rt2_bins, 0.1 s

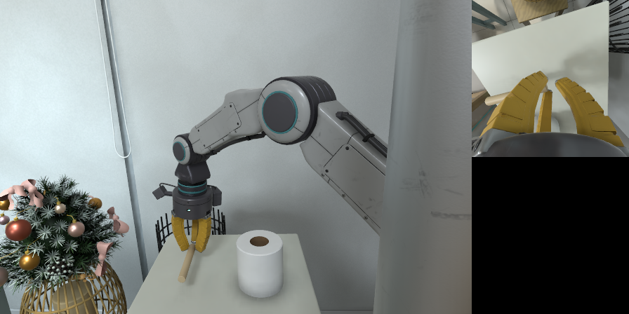R 408 418 53, 8 9 -99, 100 0 8, 18. Camera -186 265 424, 97 7 -25, 6 -100 -5

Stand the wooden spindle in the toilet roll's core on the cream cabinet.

0 128 128 130 129 126 128 223
